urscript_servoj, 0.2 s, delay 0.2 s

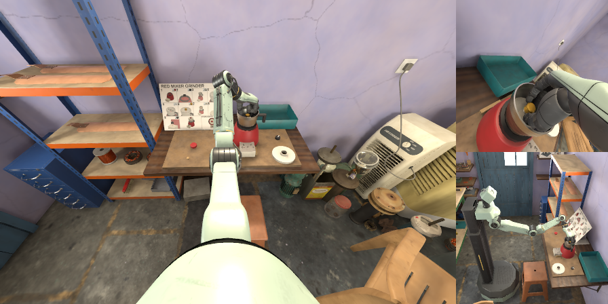R joints -2 64 60 -41 -100 51, 847 -108 200, 5 -12 -99, 42 -90 13, 25, tips 19 34 149, 31 78 150, 8 79 150, -13 50 69. Torso joints 464. Base. Head 0 46. Camera 111 0 665, 69 0 -72, 0 -100 0
servoj([-0.0308, 1.1121, 1.0516, -0.7107, -1.7430, 0.8866])
rq_move(200)
set_thumb([0.019, 0.034, 0.149])
set_index([0.031, 0.078, 0.150])
set_middle([0.008, 0.079, 0.150])
set_ring([-0.013, 0.050, 0.069])
set_torso([0.464])
set_base([0.000, 0.000, 0.0000])
set_head([-0.0014, 0.8026])

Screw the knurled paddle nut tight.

servoj([-0.0059, 1.0517, 1.1887, -0.6173, -1.7019, 0.7077])
rq_move(192)
set_thumb([0.019, 0.033, 0.149])
set_index([0.031, 0.080, 0.150])
set_middle([0.008, 0.080, 0.150])
set_ring([-0.013, 0.049, 0.076])
set_base([0.000, 0.000, -0.0003])
set_head([-0.0039, 0.8026])
